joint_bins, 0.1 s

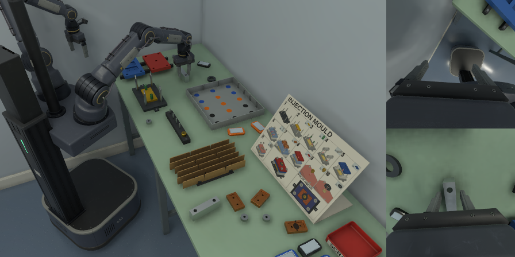R joints -6 67 -20 48 -2 66 115, 656 -225 36, 0 0 -100, -90 45 1, 46. L joints 11 4 10 124 -26 54 14, 331 260 160, 0 0 -100, 0 -100 0, 110. Torso joints 503. Base. Camera -581 -1229 1058, 59 45 -67, 60 -80 0

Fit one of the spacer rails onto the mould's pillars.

128 128 128 128 128 128 128 13 128 128 128 128 128 128 128 255 128 128 128 128
